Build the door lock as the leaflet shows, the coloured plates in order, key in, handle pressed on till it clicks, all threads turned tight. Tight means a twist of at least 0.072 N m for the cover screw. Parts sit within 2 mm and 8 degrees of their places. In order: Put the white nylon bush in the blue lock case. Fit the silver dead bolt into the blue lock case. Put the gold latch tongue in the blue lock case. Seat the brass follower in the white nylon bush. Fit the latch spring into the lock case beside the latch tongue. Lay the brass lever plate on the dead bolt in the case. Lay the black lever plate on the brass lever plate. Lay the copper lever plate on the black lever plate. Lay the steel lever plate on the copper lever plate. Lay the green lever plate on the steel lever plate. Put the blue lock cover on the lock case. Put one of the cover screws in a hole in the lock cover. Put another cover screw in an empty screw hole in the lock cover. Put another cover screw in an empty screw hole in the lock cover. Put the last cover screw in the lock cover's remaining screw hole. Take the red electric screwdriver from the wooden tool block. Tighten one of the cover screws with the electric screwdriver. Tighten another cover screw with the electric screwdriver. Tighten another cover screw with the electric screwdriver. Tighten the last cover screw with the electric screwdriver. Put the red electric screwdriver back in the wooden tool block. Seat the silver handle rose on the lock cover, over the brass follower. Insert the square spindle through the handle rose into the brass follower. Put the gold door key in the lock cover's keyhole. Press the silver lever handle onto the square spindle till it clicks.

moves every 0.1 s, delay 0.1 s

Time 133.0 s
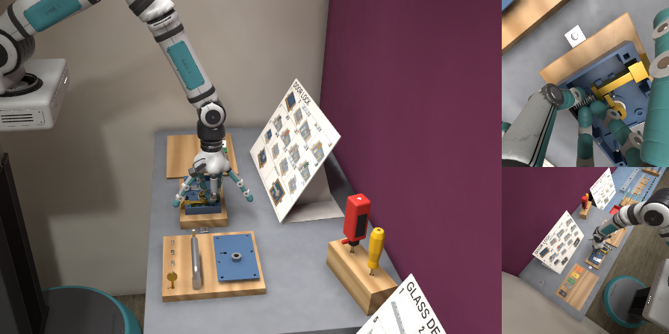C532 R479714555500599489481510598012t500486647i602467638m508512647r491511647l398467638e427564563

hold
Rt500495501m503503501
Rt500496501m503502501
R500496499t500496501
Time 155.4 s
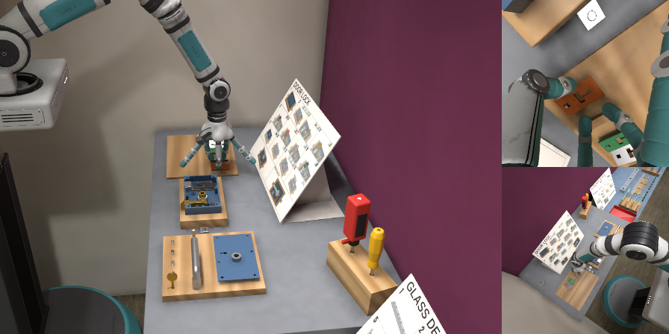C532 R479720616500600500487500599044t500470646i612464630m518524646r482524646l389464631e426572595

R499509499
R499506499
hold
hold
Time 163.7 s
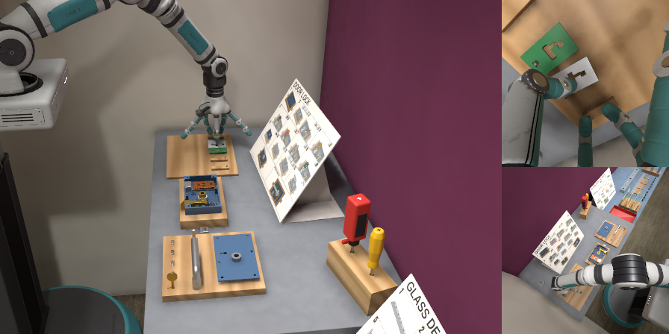C532 R475717660500600500487500599044t500470646i613463629m517524647r482525646l387463629e418582616

R500507499
R499508499
R499505499
R499503499
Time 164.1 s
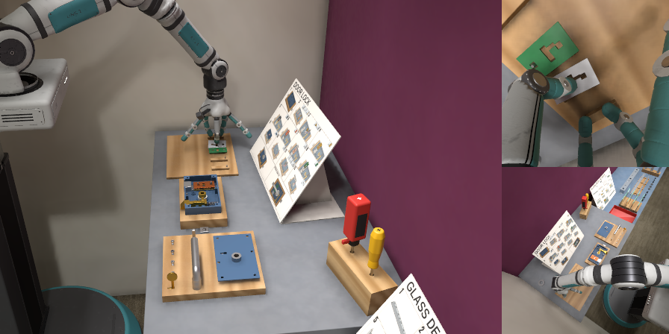C532 R475720660500600500487500599044t500470646i613463629m517524647r482525646l387463629e419584616

R499502499
hold
Rt500500501
hold
hold
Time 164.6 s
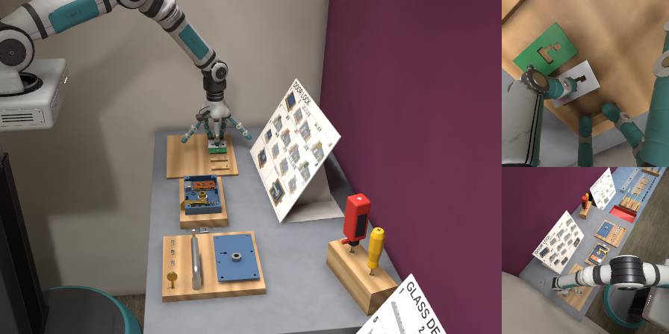C532 R475721660500600500487500599044t500470646i613463629m517524647r482525646l387463629e419585617

R498500499
R497500498
R494500498
R493500498
R492500499
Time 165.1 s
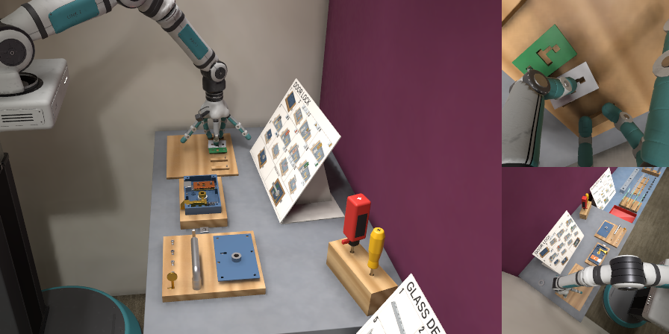C532 R475721660500600500487500599044t500470647i613463629m517524647r482525646l387463629e418584617

R493500499
R494500500
R495500500
R496499501
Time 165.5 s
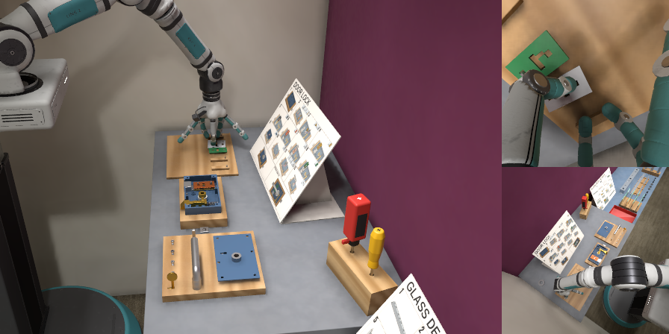C532 R472721660501600500487500599045t500469647i613463629m517524647r482525646l387463629e418583617

R497499503
R498499504t500501499
R499499503t500502499
R499500503
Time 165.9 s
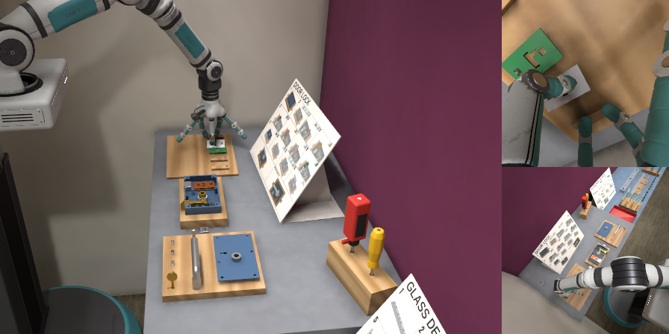C532 R471721661500600500487500599046t500468648i613463629m517524647r482525646l387463629e417583618

R499500503t500505498
R499500503
Rt500507498
Rt500508498
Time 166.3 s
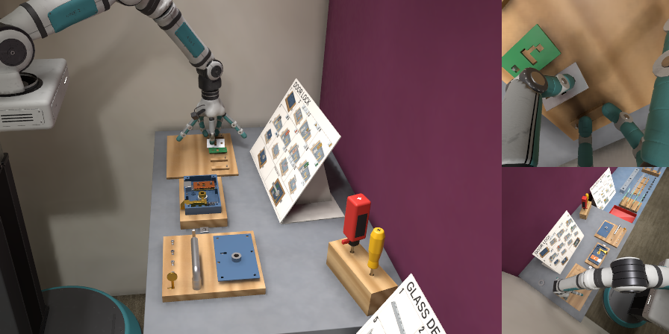C532 R471721662500600500487500599047t500466647i613463629m517524647r482525646l387463629e417583618

Rt500509497
Rt500510497
R500500501t500511497
Rt500511497
R500499502t500512497
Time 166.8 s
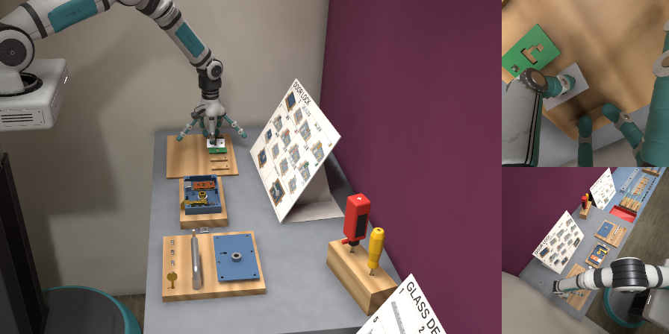C532 R471721662500600499487501599046t500467647i613463629m517524647r482525646l387463629e417583618

R500499503
Rt500511496
R500500500t500500499
R500498499t500495501
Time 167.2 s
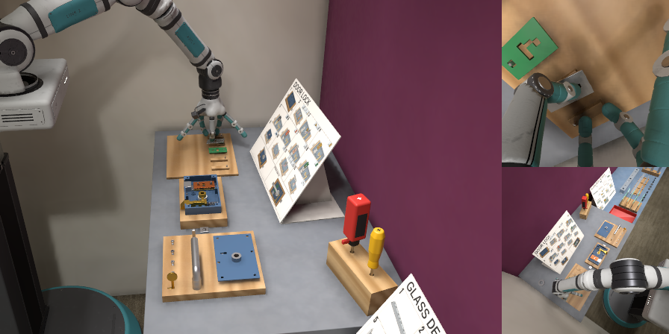C532 R471721663500600500487500599039t500478644i613463629m517524647r482525646l387463629e417584619

Rt500493503
Rt500494502
hold
Rt500497501
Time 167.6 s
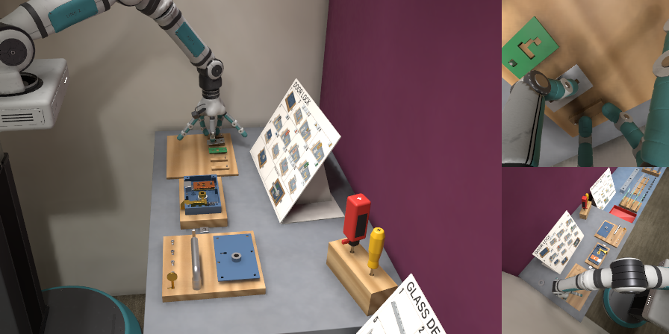C532 R472721663500600500487500599043t500472646i613463629m517524647r482525646l387463629e417584619

Rt500497501
hold
R500500498
Rt500497501
R501500497
R502500497t500497502
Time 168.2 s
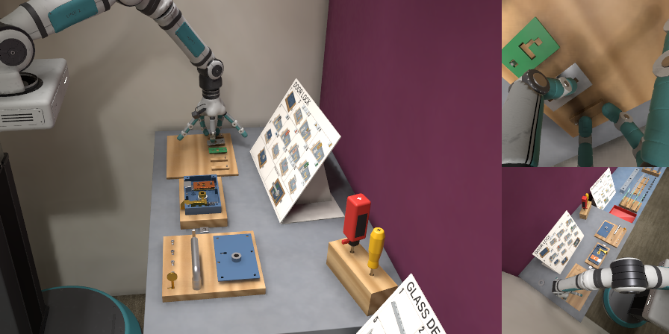C532 R472721663500600500487500599044t500471646i613463629m517524647r482525646l387463629e417584619

R502500497
R502499498t500500501
Rt500499500
hold
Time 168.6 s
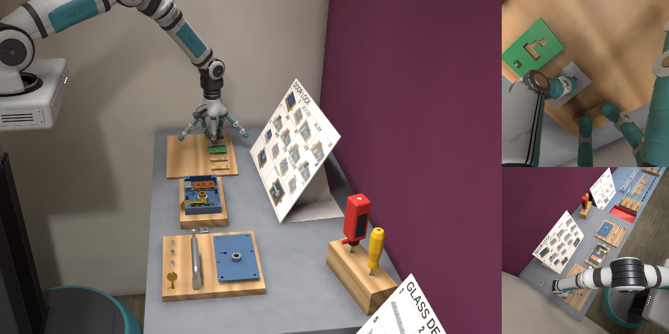C532 R473721663500600500487500599044t500470647i613463629m517524647r482525646l387463629e417584618

Rt500499500
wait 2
R499499500
R499500501
R499500501
R499499501t500501500
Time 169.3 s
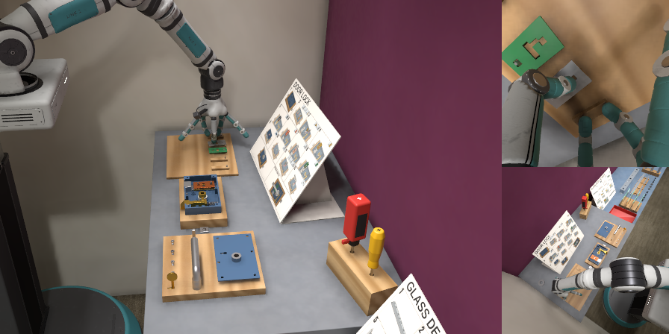C532 R473721663500600500487500599045t500469647i613463629m517524647r482525646l387463629e417584618

hold
R500495497
R502489490
R503488484
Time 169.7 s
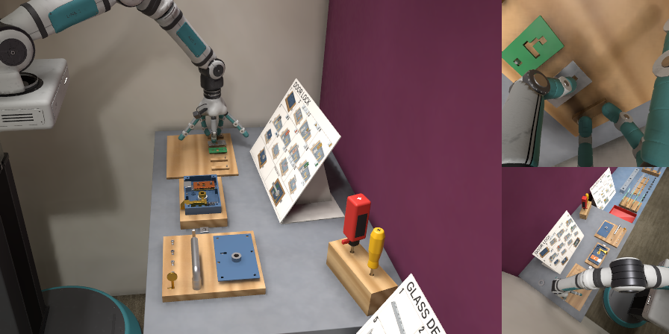C532 R473720663500600500487500599044t500470647i613463629m517524647r482525646l387463629e417584618

R503496483500499501500
R502503487
hold
hold
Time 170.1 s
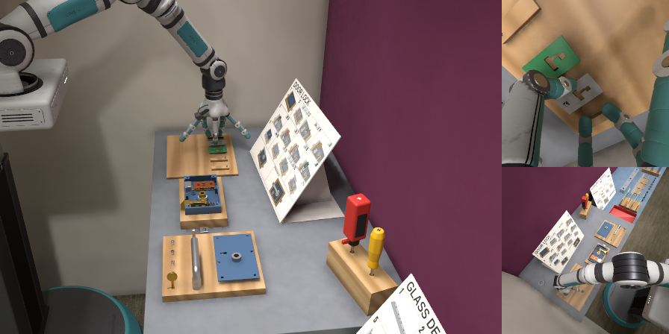C532 R474719657499600500486500599044t500470647i613463629m517524647r482524646l387463629e418581615

hold
hold
hold
R500502498500498499500
R499504498500496499500
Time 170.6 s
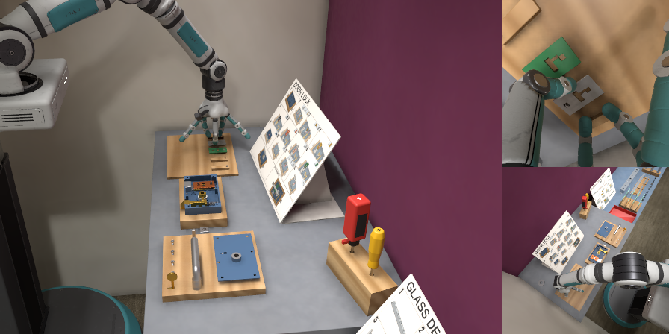C532 R474719657500600500486500599044t500470647i613463629m517524647r482525646l387463629e419581615

R499505498500495500500
R499504499500496500500
R499505498
R499505499
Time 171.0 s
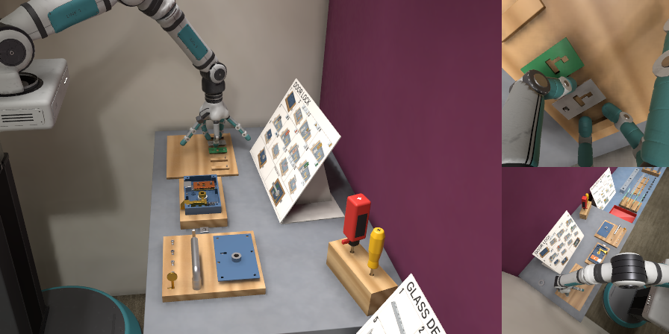C532 R474721657500600500480500598044t500470647i613463629m517524647r482525646l387463629e419583615

R500503499
R499501499
hold
hold
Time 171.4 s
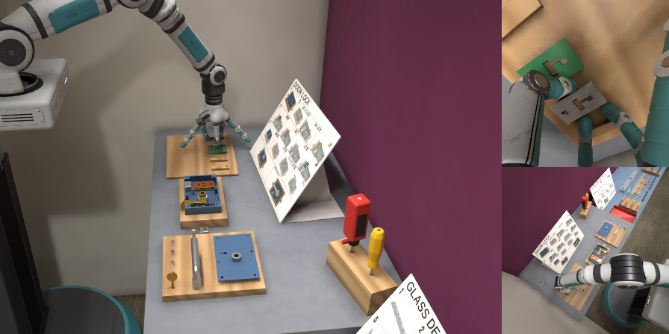C532 R474723657500600500480500598044t500470647i613463629m517524647r482525646l387463629e419584616

Rt500501500
Rt500505500m498497500r502497500
Rt500508500m496494500r504495500
Rt500510500m494492500r506492500
Rt500501499m498498500r507491500
Rt500507496i499500501m497495497r502497498l501500501
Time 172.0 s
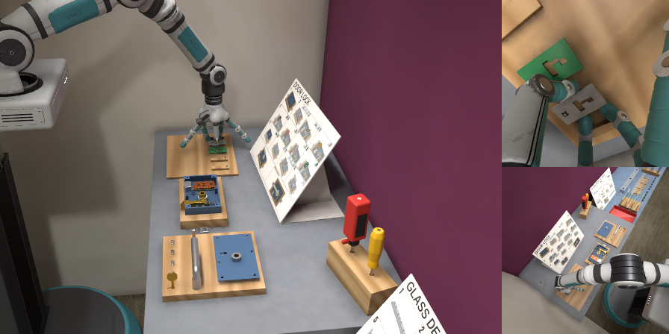C532 R474723656500600500480500598036t500475648i613463629m515522648r485521647l387463629e419584616

Rt500515491i497501503m493489493r505492494l504501503
Rt500524487i494502506m491485490r507487490l506502505
Rt500523487i492503507m492485491r508485491l506502505
R500498499i493503506m493484492r507485492l506502505
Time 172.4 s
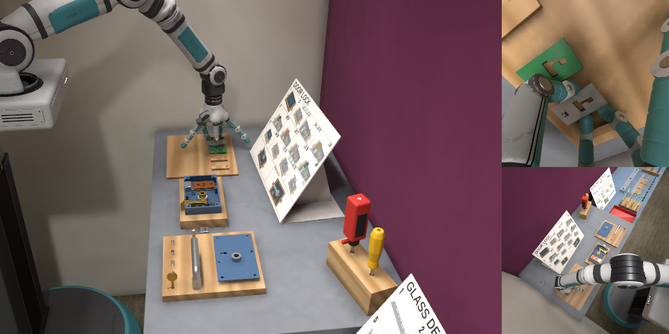C532 R474723656500600500480500598032t500476646i610464632m512520646r487520646l391464632e419584616

Ri494502505m496484493r505485493l506502505
R499497499i494502504r504485493l506502504
R499495499m497483492r504484492l506502504
R499492499i497501502r503484492l506502504
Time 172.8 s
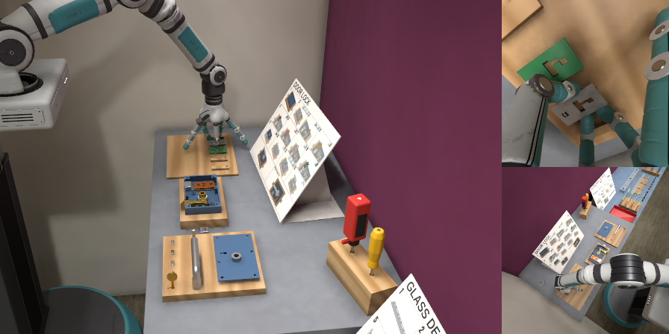C532 R474723656500600500480500598031t500476646i602467638m511520645r489520645l398467637e419584616

R499490499t500522488i495501503m497483492l506502504
R499482497i495502503m497483492l507502504
R500472494i496501502r502484493l507502504
R499466483i497501501m498483492l506502503
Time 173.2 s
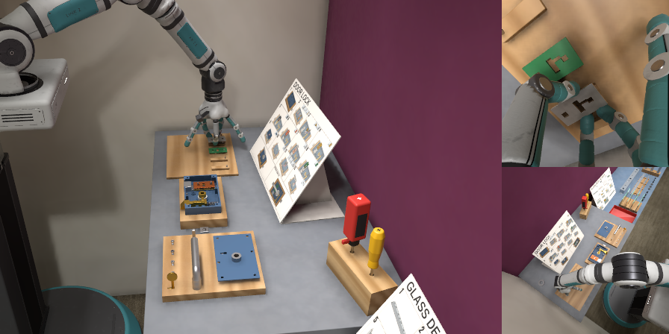C532 R474719656500600500480500598031t500476646i596469642m512520645r489520645l405469642e418580615

R498468468500501500500i497501501m498482492r501483493
R498474456i496501502
R498482450500502500500i496501502
R497489447
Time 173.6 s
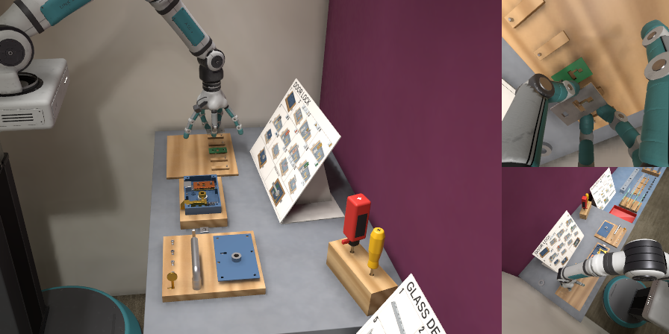C532 R474706645501600500481500598031t500475647i592470644m512519645r488519645l410471645e416567607

R497495446500502501500t500523487m499482493r501483493
R497500446
R497503446499501500500
R497505446499501500500
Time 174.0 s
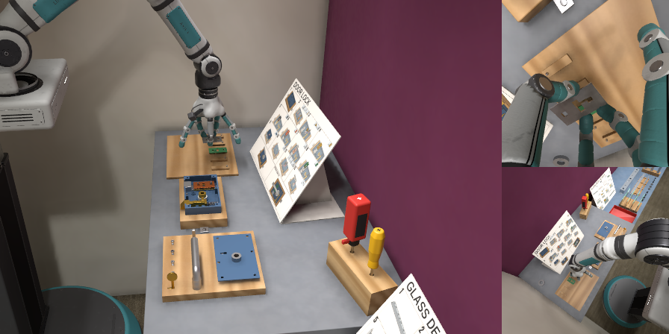C532 R472704622500600501483499599031t500475647i589471645m512519646r487519645l411471645e417559596

R497506446499502500500m500482492r500483493
R497506446
R497506447500501500500
R497506451500501500500
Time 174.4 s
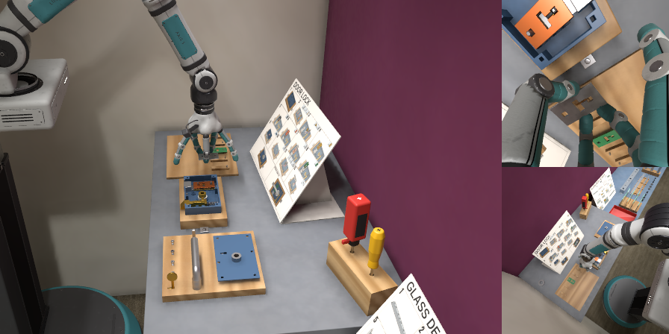C532 R471707600500600500485500599031t500475647i589471645m513519646r487519645l411471645e419557585

R498507456
R498510466499501499500m501482493r499483494
R498513476
R499510487
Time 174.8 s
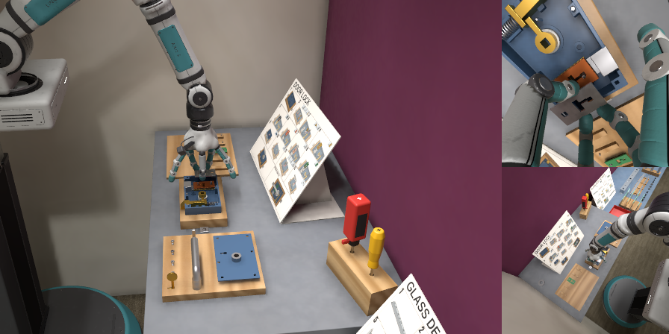C532 R469710581500600500487500599031t500475647i589471645m513519646r487519645l411471645e422558575

R499504494
Rt500524487r498483493
hold
hold
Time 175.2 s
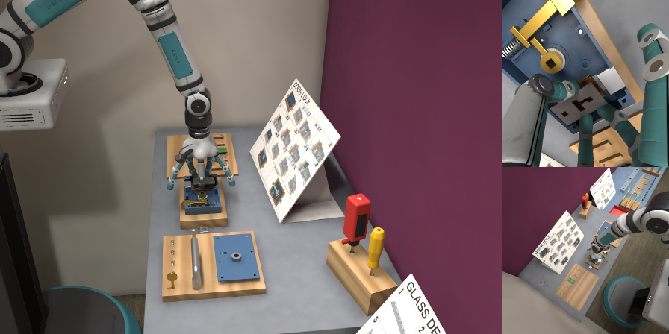C532 R469713578500600500487500599031t500475647i589471645m513519646r487519646l411471645e423559573

R500500500
R500501499499501500500t500524486m502482493r498483493
R499502499
R499503499499500500500
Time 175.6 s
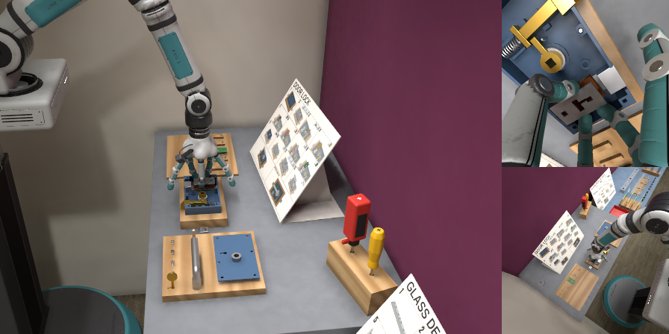C532 R469714578500600499488501599031t500475647i589471645m513519646r486519646l411471645e423560573

R499503499
R499502499
R499501499
hold
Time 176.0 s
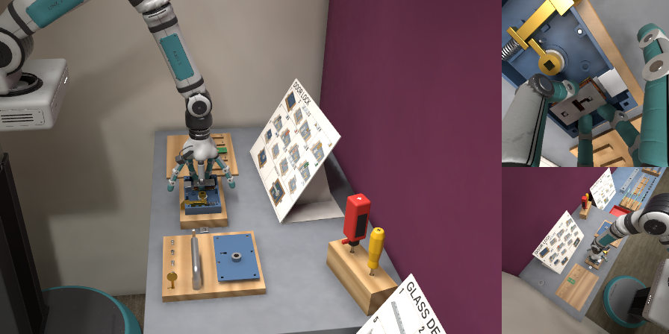C532 R469715578500600498488502599031t500475647i589471645m513519646r486519645l411471645e424561574

R499500499m503482493r497483493
hold
hold
Rt500520489m500487495r499487495
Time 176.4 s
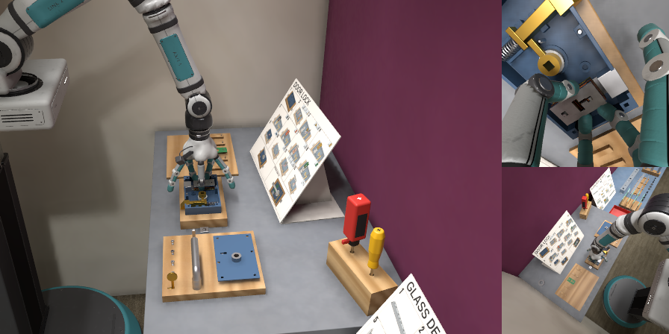C532 R469715578500600498487502599032t500475647i589471645m514518646r486519645l411471645e424561574

Rt500508497m500495499r499495499
Rt500499500m500501500r499500500
Rr499500500
Rm501501500r499501500
Rt500500499m502501500r498501500
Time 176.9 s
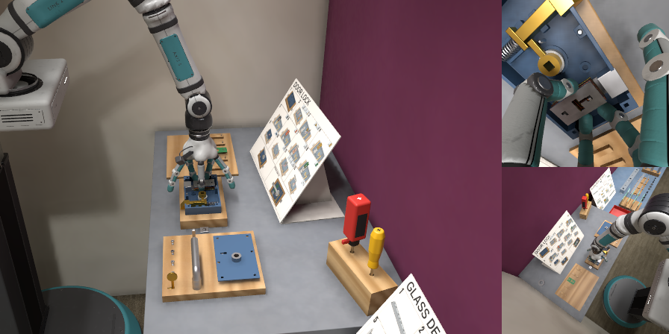C532 R469715578500600498487502599034t500472648i589471645m513519646r487519646l411471645e424561574

Rt500498499m503503500r497503500
Rm504503500r496503500
hold
Rm504503501r496503501
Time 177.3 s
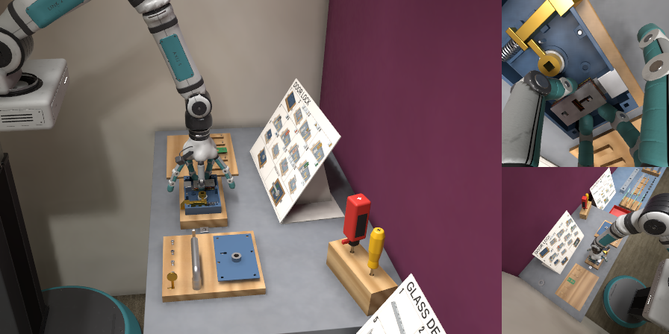C532 R469715578500600498488502599036t500471647i589471645m514520645r486520645l411471645e424561574

R499499500m503504501r496503501
R499494500m503504501
R499487500r497503501
R499484499i504499498r499501501l496499498
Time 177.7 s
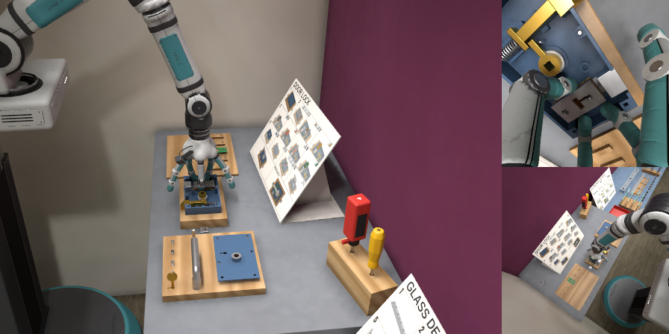C532 R469714578500600498488502599041t500470647i589471645m517522646r483522645l411471645e424560574

R499486499i513496492m499500501r501500501l488496493
R500492499t500501500i518494489l487496492
Ri515495490l487496492
Ri511497491l490497493
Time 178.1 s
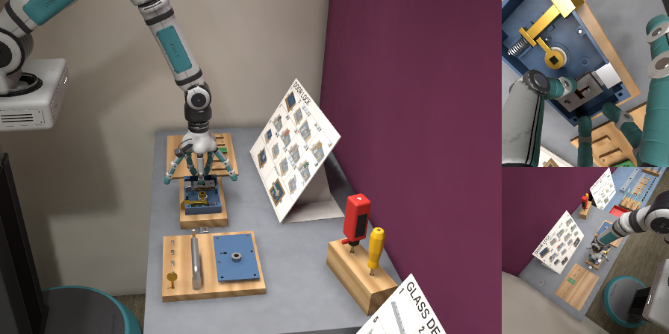C532 R469709578500600498488502599043t500470647i600467639m518524647r483523646l402468640e421556573

R499499499l491497494
R499499501t500499500i505499495m500501500r499501500l493498494
R500499513i505498495
R501499528
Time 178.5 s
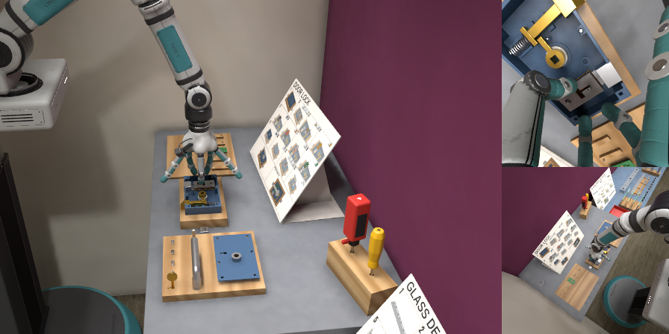C532 R469709578500600498488502599042t500471647i607465634m517523647r483523646l390464632e421556573

R503500541
R503501549501500500500
R503502553
R503504553
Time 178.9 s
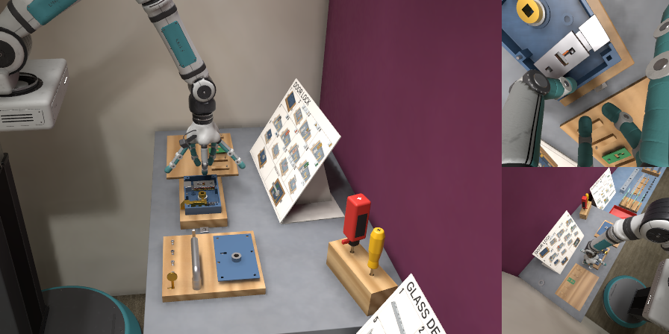C532 R471709594500600498488502599044t500470647i608465633m517524647r482524646l388464629e421558583

R503505552
R503506552i502499498
R503507552502500500500
R503507551
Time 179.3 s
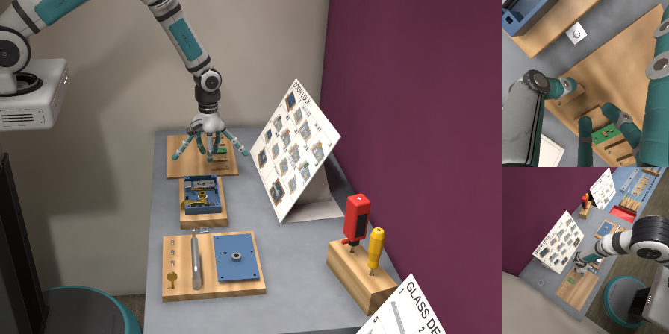C532 R473712617500600498488502599044t500470647i608465633m517524647r482524646l388464629e421564595

R503507546
R503507541
R502509531
R501511521
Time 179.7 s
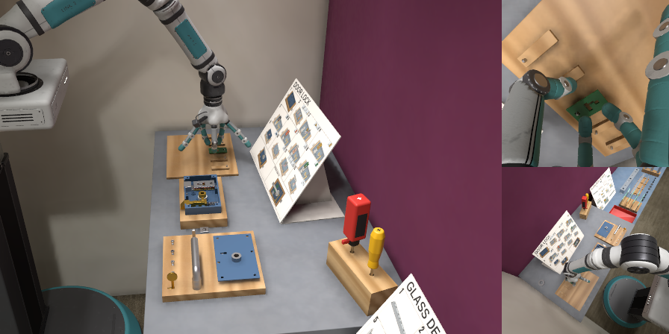C532 R475715637500600499488501599044t500470647i608465634m517524647r482524646l388464629e420572606

R500508510
hold
hold
hold
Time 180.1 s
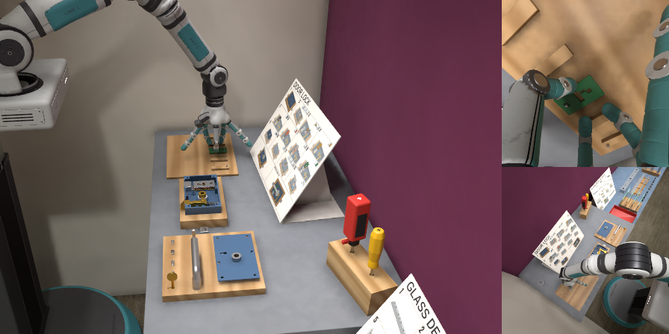C532 R476719644500600500488500599044t500470647i608465634m517524647r482524646l388464629e421577609

R499504499501499500500
R499509499
R499509498500499500500
R500506498
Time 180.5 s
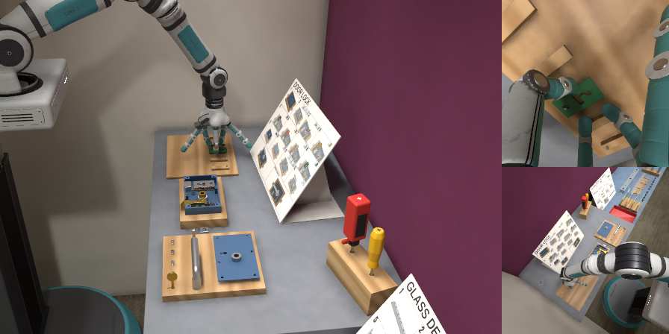C532 R476721643500600500487500599044t500470647i608465634m517524647r482524646l388464629e421578609

R500503499
hold
hold
hold
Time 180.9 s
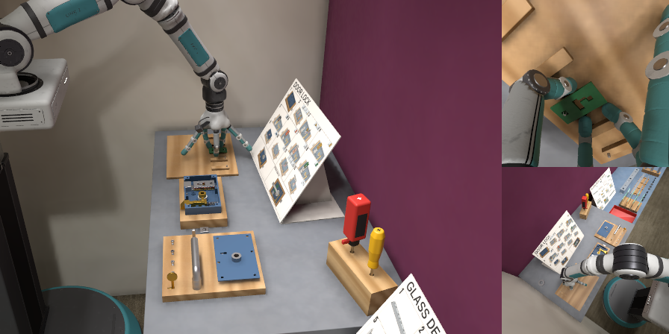C532 R476723643500600500486500599044t500470647i608465634m517524647r482524646l388464629e422580609

Rt500504500i505499495m498496500r502498500
Rt500507500m496494500r504495500
Rt500510500m494491500r506493500
Rt500504500m499498499r506491500
Rt500505497i504499496m497496497r501497498
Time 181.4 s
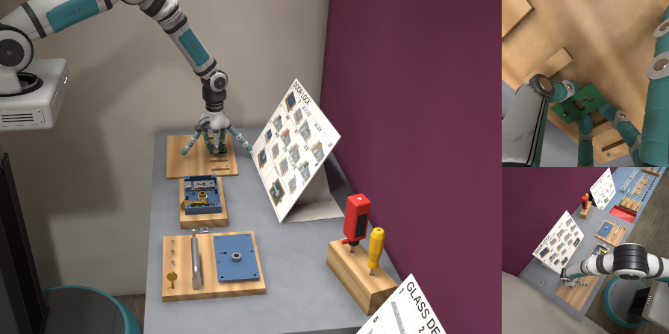C532 R476723643500600500486500599035t500475648i608465633m515521648r485521647l388464629e422580609

Rt500514492i502499499m493489493r504492494l504501504
Rt500521487i499500501m489484490r508487490l506502505
Rt500522487i495501504m490483490r509485491l506502505
Ri494502505m492483491l506502505
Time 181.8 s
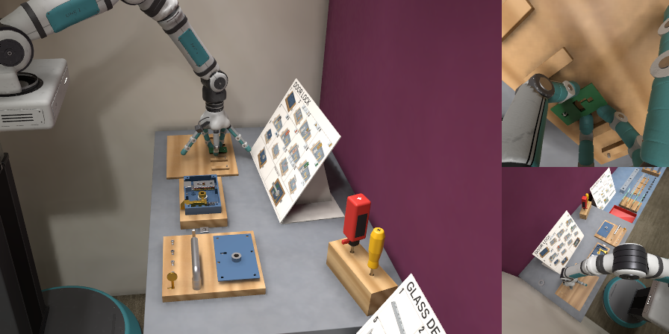C532 R476723643500600500486500599031t500476646i608465633m511520646r488520645l392465633e422580609

Ri494502505m495482491r506485492l506502505
R499497499i495502503m496482492r505484493l506502504
R499495499i497501502m497482492r504484493l506502504
R499493499i498501501l506502504
